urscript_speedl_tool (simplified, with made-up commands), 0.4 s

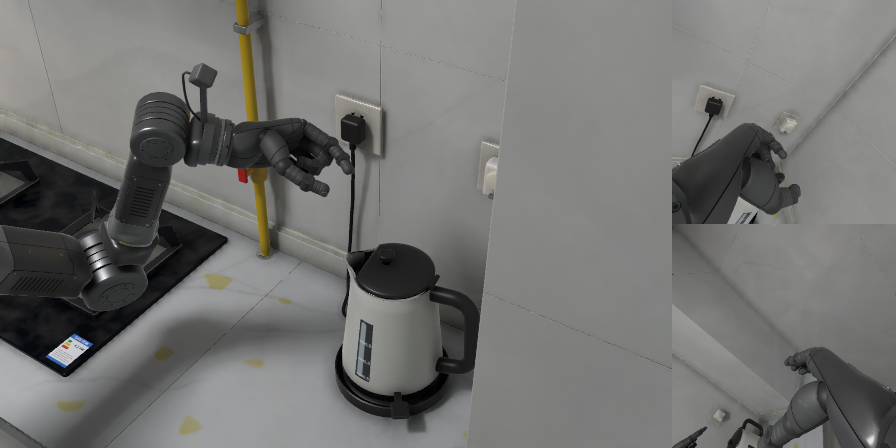R -362 585 430, 66 12 74, 75 -5 -66, 96, tips 15 -12 123, 21 106 124, 4 106 125, -13 107 122, -28 104 102. L -19 636 897, 77 38 -52, -55 -3 -84, 25, tips 15 -19 124, 15 -74 125, 6 -44 74, -10 -40 66, -21 -39 59. Camera 1047, -1 62 78, 100 2 0

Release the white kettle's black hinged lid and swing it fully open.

right: speedl(in_tool([-0.001, 0.001, -0.001, 0.00, 0.00, 0.00]), a=5)
right: rq_move(0)
right: set_thumb([0.000, 0.000, 0.000])
right: set_index([0.000, 0.000, 0.000])
right: set_middle([0.000, 0.000, 0.000])
right: set_ring([0.000, 0.000, 0.000])
right: set_little([0.000, 0.000, 0.000])
left: speedl(in_tool([-0.156, -0.128, 0.090, 0.28, -0.31, -0.13]), a=5)
left: rq_move(189)
left: set_thumb([0.000, 0.000, 0.000])
left: set_index([0.000, 0.000, 0.000])
left: set_middle([0.000, 0.000, 0.000])
left: set_ring([0.000, 0.000, 0.000])
left: set_little([0.000, 0.000, 0.000])
